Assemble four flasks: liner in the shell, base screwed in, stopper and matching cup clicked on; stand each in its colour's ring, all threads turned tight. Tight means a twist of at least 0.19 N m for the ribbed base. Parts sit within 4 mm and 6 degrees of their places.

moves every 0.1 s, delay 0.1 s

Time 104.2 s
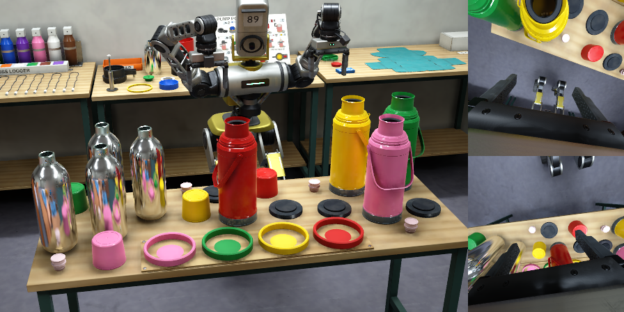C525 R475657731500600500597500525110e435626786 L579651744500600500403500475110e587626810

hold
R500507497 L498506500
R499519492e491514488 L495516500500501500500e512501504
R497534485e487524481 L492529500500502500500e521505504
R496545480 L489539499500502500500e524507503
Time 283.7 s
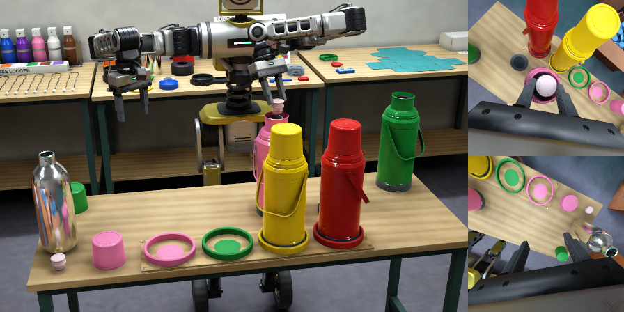C525 R428645634500600500429500430068e398611697 L531651676526588460417500445039e588595702

hold
L500503501
L499507502
L499513501
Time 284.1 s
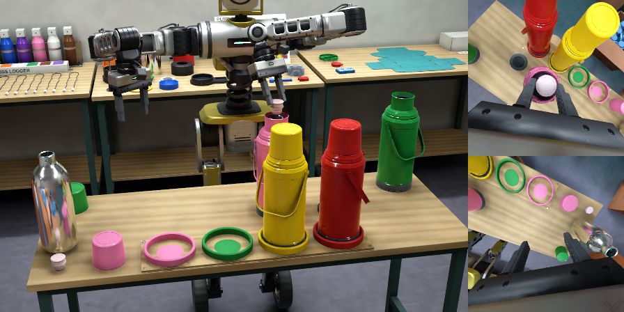C525 R428645634500600500429500430068e398611697 L531651676526588460417500445039e588595702

L500516500
L501516500501500500500
L500515500
L500516500
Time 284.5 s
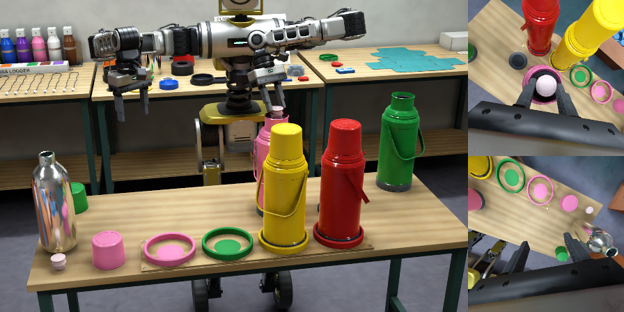C525 R428645634500600500429500430068e398611697 L531657676526588460416500445039e588598700

L500516500
L500514501
hold
hold
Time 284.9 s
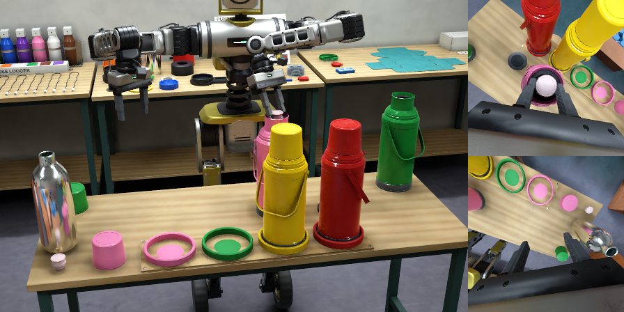C525 R428645635500600500429500430068e398610697 L531660676527587459417500445039e587599699

hold
hold
L501507500
L501501500503500501510
L501499501502500501507
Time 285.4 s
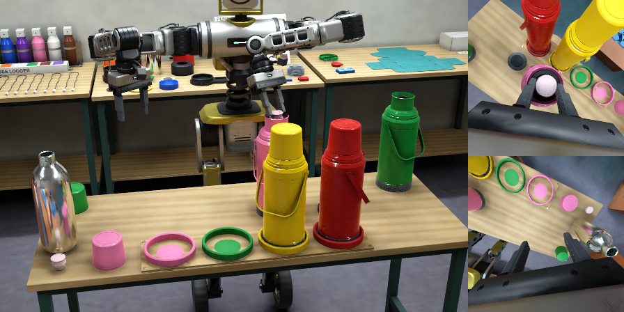C525 R428645634500600500429500430068e398611697 L531660676527587459417500445039e587599700

hold
L500499500
hold
hold
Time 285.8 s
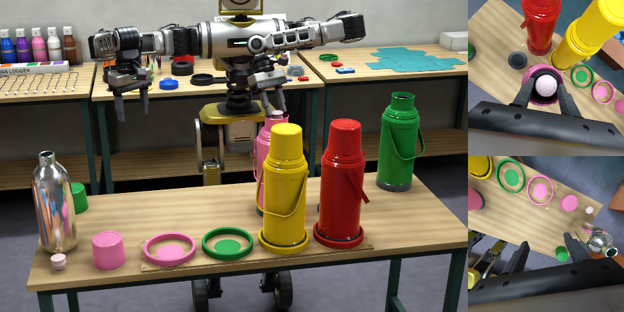C525 R428645634500600500429500430068e398611697 L531660676526588460417500445046e588599700

hold
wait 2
R497511496499502499503 L502488500
R493524491497505498508 L506476500501500500500
R490537485495510496500 L517471499503500502500
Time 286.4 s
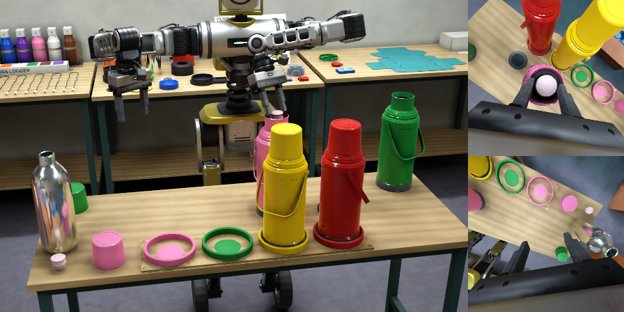C525 R427647633501600499428500430069e398611697 L531658676526588461417500445046e588598700

R488545481494513494506 L529473499506500504500
R487549480492515494500 L542479499509500506500
R487549480491515495505 L550487499510500507500
R486549480491516495500 L554493499511500507500
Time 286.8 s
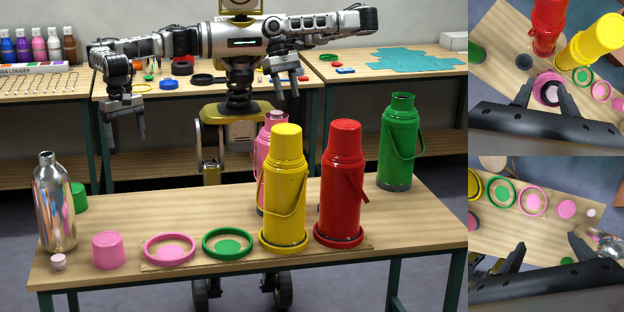C525 R422665626507599490417500444082e395618699 L543646676521592468417500445046e602596709

R486549479491516495506 L555497499511500506500
R486549479490515496500 L555499499511500506500
R487549479489515497506 L555500499510500507500
R486549479489515497500 L555501499510500507500e521510530
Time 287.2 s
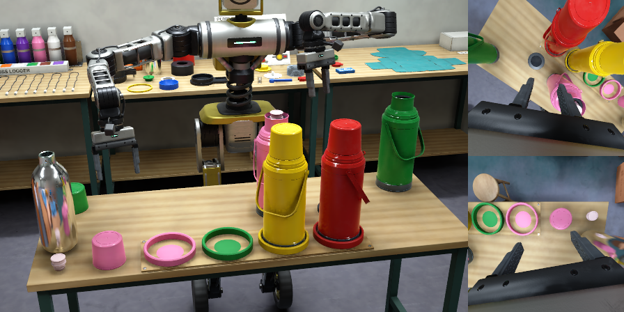C525 R416686618509597476406500465093e394626701 L566644675511598483416500445046e619602724

R486549479490515497506 L553502499510500506500
R486549480490515498500 L542501499508500505500
R487546481490515499500 L529501500506500503500
R490536484492512499500 L514501500503500501500
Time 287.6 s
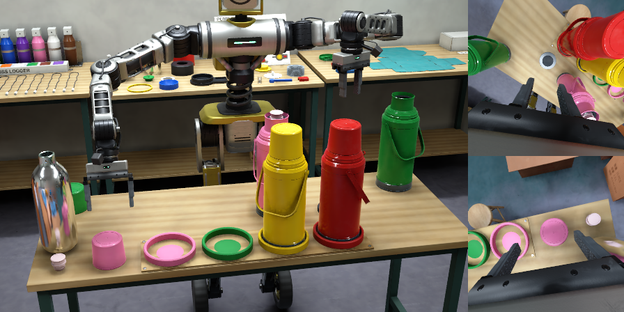C525 R410707609506591460401500486105e397635699 L588645675501600497417499445046e626607735

R493525489495507500500
R497513494497503500500 L500500500
hold
hold
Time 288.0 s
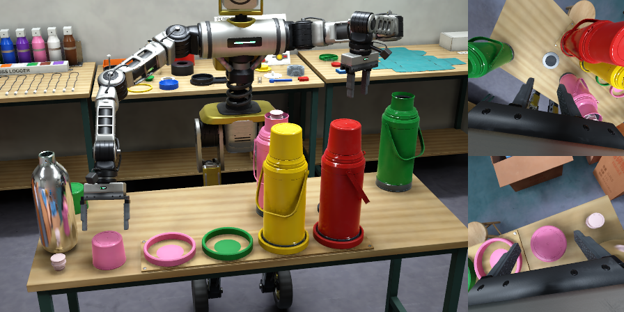C525 R407719604501588452400500498105e402642697 L591645675500600500417500445046e627607735

hold
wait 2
R500500499
hold
hold
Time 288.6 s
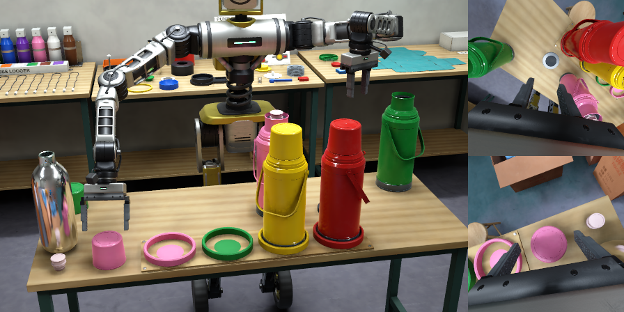C525 R407719604501588452400500499105e402642697 L591645675500600500417500445046e627607735

hold
R500512500
R500524500500501501500
R500529501
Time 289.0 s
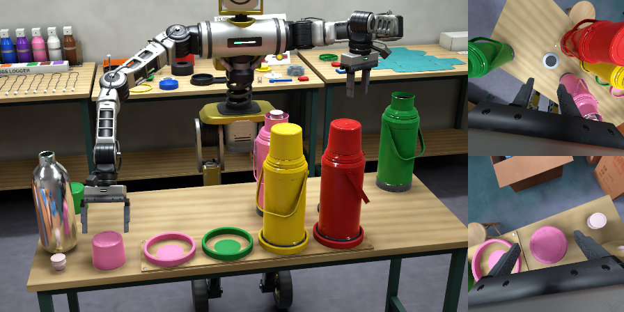C525 R407722604501588452400500499105e404643696 L591645675500600500417500445046e627607735

R500526500500500500492
R499519500
R500512500500500500492
R500506500
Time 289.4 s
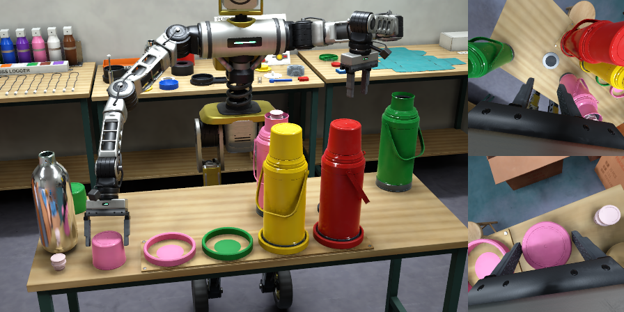C525 R407731604501588452400500499091e410649694 L591645675500600500417500445046e627607735

R500503500500500500492
hold
R500501500500500500492
hold
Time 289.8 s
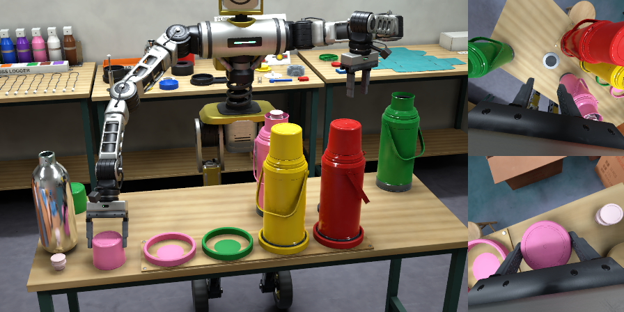C525 R407732604500588452400500499085e411650694 L591645675500600500417500445046e627607735

hold
R502488501500500500492
R505475503
R512462507
